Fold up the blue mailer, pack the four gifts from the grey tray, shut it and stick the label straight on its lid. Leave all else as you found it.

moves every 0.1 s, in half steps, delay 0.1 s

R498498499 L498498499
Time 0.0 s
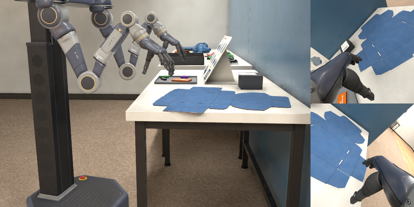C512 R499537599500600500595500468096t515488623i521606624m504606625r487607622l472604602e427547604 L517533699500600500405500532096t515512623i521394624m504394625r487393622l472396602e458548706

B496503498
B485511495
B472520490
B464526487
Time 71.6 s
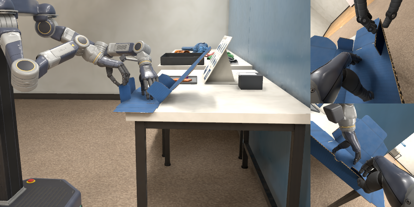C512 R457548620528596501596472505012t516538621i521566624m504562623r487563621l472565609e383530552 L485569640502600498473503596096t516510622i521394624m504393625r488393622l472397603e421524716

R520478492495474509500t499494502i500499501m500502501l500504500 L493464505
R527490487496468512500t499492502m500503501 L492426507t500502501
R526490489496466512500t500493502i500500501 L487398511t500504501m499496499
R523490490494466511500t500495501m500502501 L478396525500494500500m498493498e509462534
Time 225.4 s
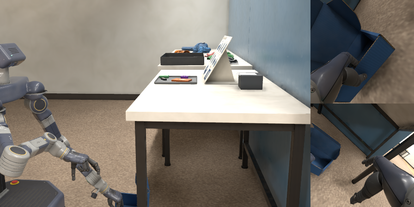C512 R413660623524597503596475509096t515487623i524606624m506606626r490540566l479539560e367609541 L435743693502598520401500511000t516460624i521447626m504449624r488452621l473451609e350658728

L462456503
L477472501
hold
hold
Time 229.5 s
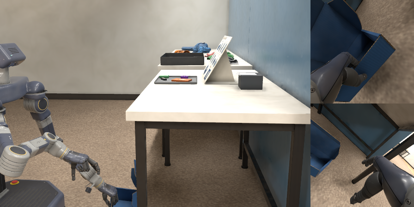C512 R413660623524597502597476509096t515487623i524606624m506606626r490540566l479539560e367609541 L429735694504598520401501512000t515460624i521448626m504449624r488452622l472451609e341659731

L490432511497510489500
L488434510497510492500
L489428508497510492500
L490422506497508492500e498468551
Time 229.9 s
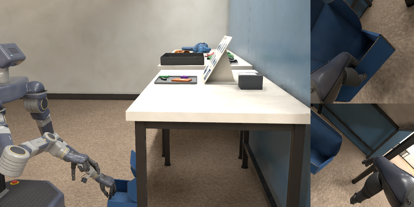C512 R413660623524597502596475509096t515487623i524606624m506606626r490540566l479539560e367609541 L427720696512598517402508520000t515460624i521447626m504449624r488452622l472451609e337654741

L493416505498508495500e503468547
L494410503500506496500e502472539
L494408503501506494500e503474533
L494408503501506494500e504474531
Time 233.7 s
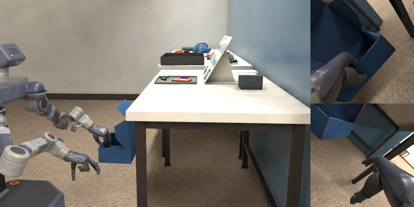C512 R413660624524597502597475509096t515487623i524606624m506606626r490540566l479539560e367609541 L424652698524596514407518532000t515460624i520448626m505449624r487452622l473451609e349632762

Ll499501499
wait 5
R498498499
R498494499e500492500 L500492500e500494500
R498486499e500486500 L500486500e500488500
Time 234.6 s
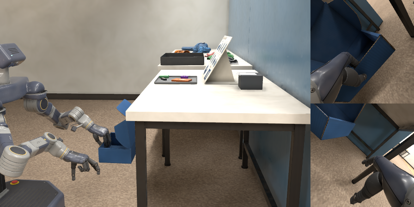C512 R413659623524597502597475509096t515487623i524606624m506606626r490540566l479539560e367609541 L424652698524596514407518532000t515460624i520448626m505449624r487452622l472451609e349632762

R500480500e500480500 L498480499e498482499
R500474500e500476500 L498474499e498476499
R500468500e500468500 L498466499e498468499
R497462501e500462500 L500460500e500462500
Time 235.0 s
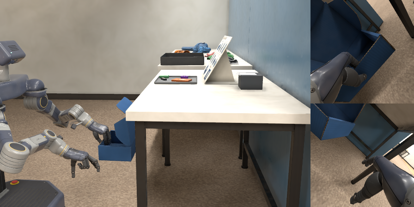C512 R413655623524597502597475509096t515487623i524606624m506606626r490540566l479539560e367603541 L424647697524596515407518532000t515460624i520448626m505449624r487452622l472451609e349626762

R498456499e500458500 L500456500e500458500
R498452499e500456500 L498450499e503456499
R500446500e500454500 L498444499e506454501
R500448500e502454501 L500448500e504456500
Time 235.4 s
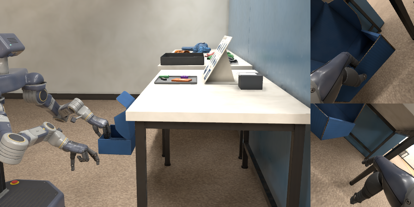C512 R413645623524597502597476509096t515487623i524606624m506606626r490540566l479539560e367593541 L424637697524596514407518532000t515460624i520448626m505449624r487452622l472451609e349616762

R498454499e500456500 L500454500e502458501
R498458499e500458500 L498458499e500460500
R500458500e500460500 L498456499e500460500
R500458500e500460500 L498456499e500460500
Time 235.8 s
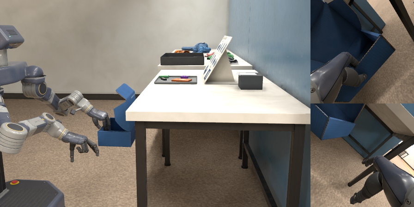C512 R413635623524597502597475509096t515487623i524606624m506606626r490540566l479539560e367584541 L424627697524596515407518532000t515460624i520448626m505449624r487452622l472451609e350607763

R497460501e500460500 L498460499e498460499
R498460499e500458500 L498458499e498460499
R498456499e500458500 L500456500e500458500
R500458500e500458500 L498456499e500458500
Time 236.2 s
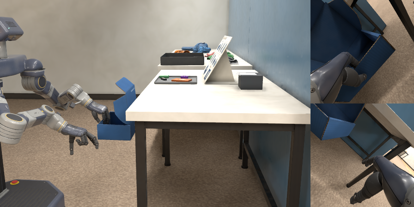C512 R413626623524597502596475509096t515487623i524606624m506606626r490540566l479539560e367575541 L424618697524596515407518532000t515460624i520448626m505449624r487452622l472451609e350598762

R500456500e500458500 L498456499i498529484r502509496l500500501e500458500
R498458499e500458500 L497456501e498458499
R498460499e500458500 L499458502e498460499
R497460501e500460500 L500460500t500466482r503509495l501501499e498460499
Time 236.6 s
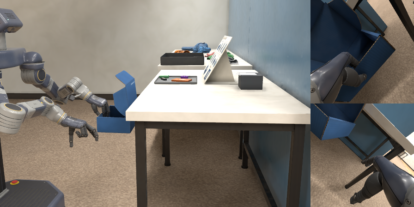C512 R413617623524597502597476509096t515487623i524606624m506606626r490540566l479539560e367566541 L424609698524596515407518532000t515460624i521448626m505449624r486453622l472451610e349589762

R497456501e500458500 L498456499e500458500
R498456499e500458500 L498454499e500458500
R500456500e500458500 L498454499e502458501
R500458500e500458500 L498456499e502458501
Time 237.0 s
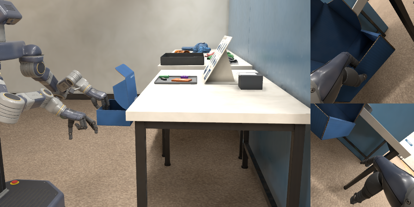C512 R413607623524597502596475509096t515487623i524606624m506606626r490540566l479539560e367557541 L424599697524596514407519532000t515460624i521448626m505449624r487453622l472452609e349580763

R498458499e500458500 L498458499e500460500
R498460499e500460500 L498460499e498462499
R498456499e500460500 L498456499e500460500
R498458499e500460500 L500456500e500458500
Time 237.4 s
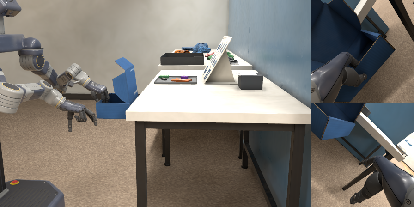C512 R413598623524597502597475509096t515487623i524606624m506606626r490540566l479539560e367548541 L424591697524596514407518532000t515460624i521448626m505449624r487453622l472452609e350571763

R498458499e500458500 L500456500e500458500
R497460501e500458500 L497458501l499500500e498460499
R497458501e502458501 L497458501e498460499
R498458499e500460500 L498456499e500460500
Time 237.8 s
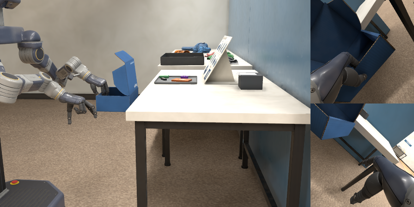C512 R413589623524597502597475509096t515487623i524606624m506606626r490540566l479539560e367539541 L424582698524596515407518532000t515460624i521448626m505449624r487453622l472451609e349562763

R500458500e500460500 L498456499e500458500
R500456500e500458500 L498456499m499504498l501501500e500458500
R498456499e500458500 L498458499e500458500
R498458499e500458500 L498456499e500460500
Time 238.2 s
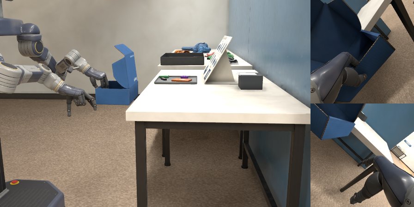C512 R413580624524597502596475509096t515487623i524606624m506606626r490540566l479539560e367529541 L424572697524596515407518532000t515460624i521448626m504449624r487453622l472452609e349553763

R498456499e500458500 L498454499e500458500
R497456501e500456500 L498454499e500458500
R497456501e500456500 L498456499e500458500
R498456499e500458500 L497456501e500458500
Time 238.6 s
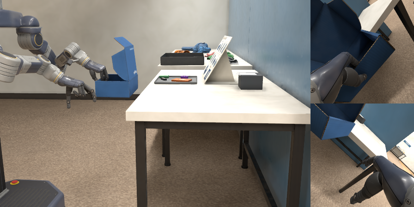C512 R413571624524597502597476509096t515487623i524606624m506606626r490540566l479539560e367520541 L424563697524596514407518532000t515460624i521448626m504449624r487453622l472452609e349543762

R498458499e500460500 L497458501e500460500
R498464499e500462500 L498462499e498462499
R498470499e499464502 L498470499t499466482l499500500e494464499
R498478499e499472502 L500476500e494472499
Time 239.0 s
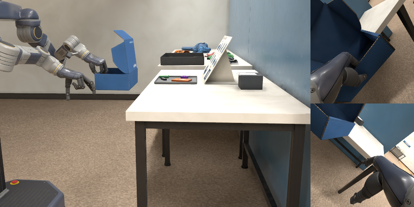C512 R413562623524597502596475509096t515487623i524606624m506606626r490540566l479539560e367512541 L424555697524596514407518532000t515460624i521448626m504449624r487453622l472452609e349535762

R498484499e500484500 L500482500e496484498
R497490501e500492500 L498490499e500492500
hold
hold
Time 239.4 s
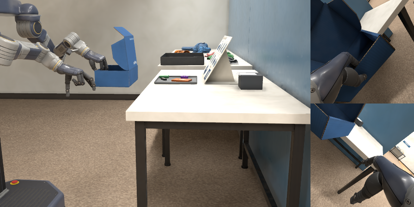C512 R413560623524597502597475509096t515487623i524606624m506606626r490540566l479539560e367509541 L424552697524596515407518532000t515460624i521448626m504449624r487453622l471452609e348532762

hold
R498498499
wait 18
Lt498466482i497529483m501503499l499500500
hold
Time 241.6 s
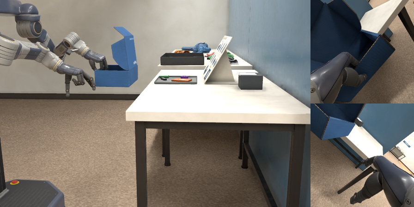C512 R413560623524597502597475509096t515487623i524606624m506606626r490540566l479539560e367509541 L424552697524596515407518532000t515460624i521448626m504449624r487453622l471452609e348532762

hold
hold
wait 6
Li497528484m500503498l501501499
hold
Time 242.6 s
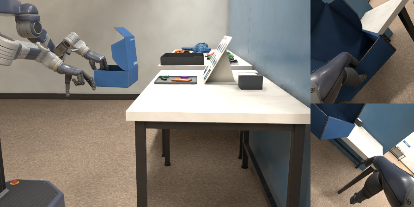C512 R413560623524597502596475509096t515487623i524606624m506606626r490540566l479539560e367509541 L424552697524596515407518532000t514461624i521449626m504449624r487453622l471451609e348532762

hold
hold
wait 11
R497484462499494506500 L527496483
R497468424497490510500e425428432 L557496464499500497500
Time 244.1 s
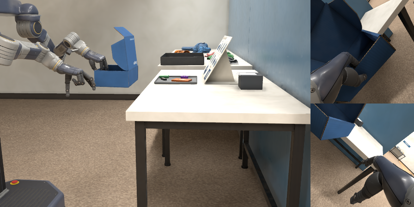C512 R413559621522597502597477511096t515487623i524606624m506606626r490540566l479539560e364507538 L427552696524596514407519532000t514461624i521448626m504449624r487453622l471451609e351532761

R497462406498488512500e405406430 L570496453
R496464408498488512500 L569496455499500497500
R497462410498488512500e406390464 L568496456
R496462412497488514500e413382482 L567498458
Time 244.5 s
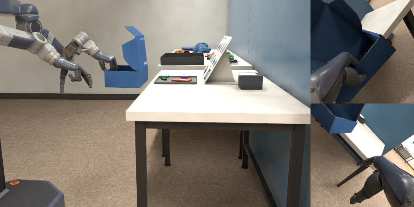C512 R412551601513599502597487520096t515487623i524606624m506606626r490540566l479539560e344485526 L442552687525596514407519532000t514461624i521448626m504449624r487453622l471451609e369531754

R496462412497488514500e416414492 L567500458
R497464410498488512500e419456496 L568500456
R497464410498488512500e427494493 L569500455
R496466417498488512500e443516493 L569502455
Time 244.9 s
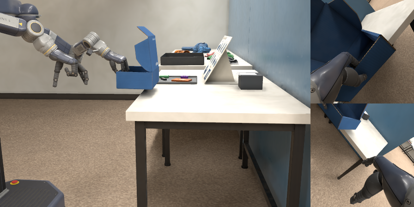C512 R412543581503600500596497529096t515487623i524606624m506606626r490540566l479539560e326474525 L457552677524596514407519532000t514461624i521448626m504449624r487453622l471451609e382527745

R495478453 L568504456l499501500
R496492487501496503500 L568504456
L569504459e543478448
L566506460e540476449
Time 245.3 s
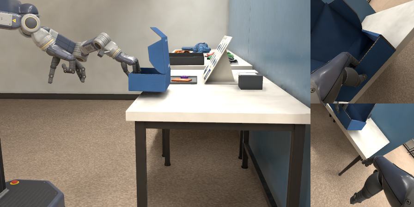C512 R412540574500600501595500532096t515487623i524606624m506606626r490540566l479539560e321476524 L473554667524596514407519532000t514461624i521448626m504449624r487453622l471451609e392523734

L560508463e532480451
L547512470
L529518483
L511520497
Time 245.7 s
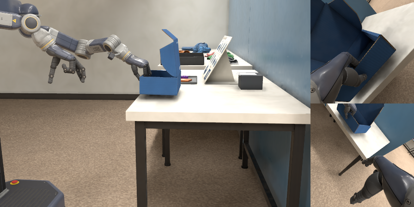C512 R412541574500600500595500532096t515487623i524606624m506606626r490540566l479539560e321476524 L483557661524596514407519532000t514461624i521448626m504449624r487453622l471451609e398520725

L502522501
L501522503499500497500
L499514502
hold
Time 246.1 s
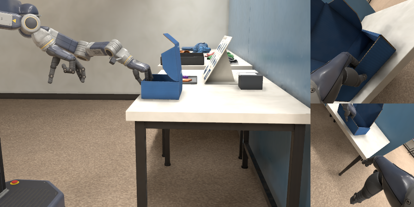C512 R411540575500600500595500532096t515487623i524606624m506606626r490540566l479539560e321476524 L484562660525596514407520532000t514461624i521448626m504449624r487453622l471451609e397522724

hold
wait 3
L498496504
hold
hold
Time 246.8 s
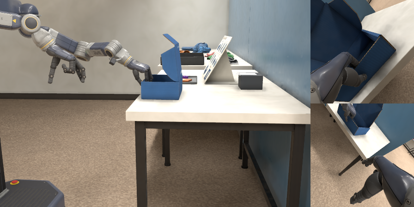C512 R411541575500600500595500532096t515487623i524606624m506606626r490540566l479539560e321476524 L484561661525596514407520532000t514461624i521448626m504449624r487453622l471451609e397523724

hold
Li497529483m500502499l501501500
hold
L497498501
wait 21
Lt498480492i498517493m500501500r502505497
Lt500498499i500502499m500501500r500501500
Lt500501500i499499500m500499500r500499500l500499500
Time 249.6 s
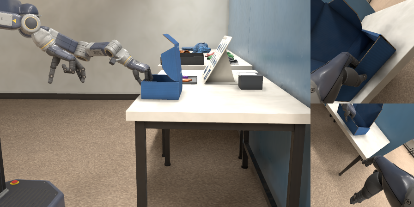C512 R411541575500600500595500532096t515487623i524606624m506606626r490540566l479539560e321476524 L484561661525596514407520532000t515461624i523448626m504449624r487452622l471451609e397523724

Lt499502500i498496500m500497500r500498500
Lt499502500i500496500m500495500r500495500l499497500
Lt500506499i500488500m500492500r500490500l500491500
R499498502 Lt500513500i500485500m500486501r500482501l500478501
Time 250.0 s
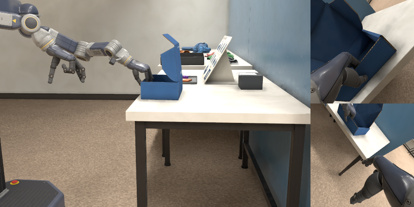C512 R411540575500600500595500532096t515487623i524606624m506606626r490540566l479539560e321476524 L484561661526596514408520532005t514465624i521444626m504445624r487449622l471449609e397523724

Lt500510500i500488499r501487499l500482500
Lt500506500r501491499l500491500
Li500499500m500497500r500495499l501496499
hold
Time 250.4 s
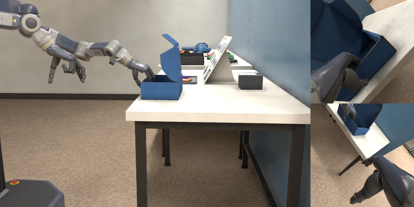C512 R412540575500600500595500532096t515487623i524606624m506606626r490540566l479539560e322476524 L484561661526596514408520532028t515475624i521431625m504433625r488433622l471431610e397523724

Lm500499500r500498500l501498500
L499488502t500503500i500498500m500497500r500497500l501497500
L499464502
L497444501t500506500i500494499m500494500r500494500l500494500
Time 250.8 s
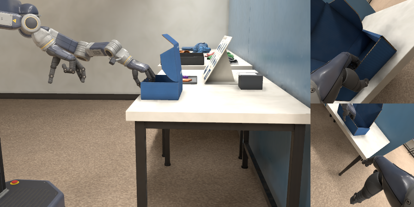C512 R412540575500600500595500532096t515487623i524606624m506606626r490540566l479539560e322476524 L484560661526596514408520532031t515476624i521430626m504430625r487430622l472428609e397521724

L497438501i500495500m500495500l500495500e512470502
L488444510499502502500e507472513
L469454525498504504500e495484531
R498498504 L447466540496506507500
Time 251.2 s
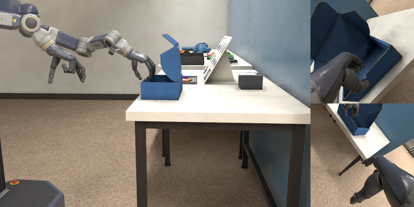C512 R412540574500600500595500532096t515487623i524606624m506606626r490540566l479539560e322476524 L482547662525596513408520533041t515481624i521425626m504425625r487424622l473423609e398516728

L431480554497506510500
L423490561496508512500
L419492564495510513500e451516569
L418494563495510513500e445514566
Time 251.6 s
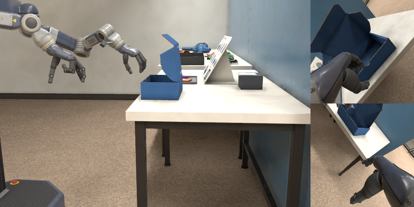C512 R412540575500600500595500532096t515487623i524606624m506606626r490540566l479539560e322476524 L467543673519598509409515538041t515481624i521425626m504425625r487424622l473423609e389520743

L418494563496510512500e441514562
L420492562496508512500e439510556
L420494562495508513500
L418494561495510513500
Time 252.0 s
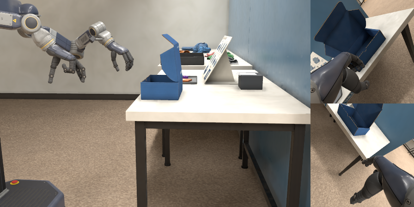C512 R412540575500600500595500532096t515487623i524606624m506606626r490540566l479539560e322476524 L449542686512599505410509543041t515481624i521425626m504425625r487424622l473423609e375523755

L418494563495510513500
L419492564495510513500
L420492562495510513500e423508534
L434494549497508510500e437504526
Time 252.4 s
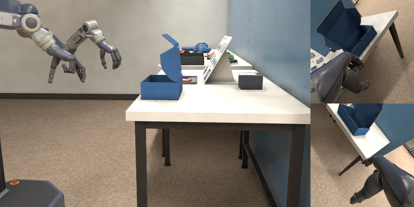C512 R412540575500600500595500532096t515487623i524606624m506606626r490540566l479539560e322476524 L432540699504600501413503550041t515481624i521425626m504425625r487424622l473423609e358526763

L465498524
L490500506
L500500500
L500500500499500502500
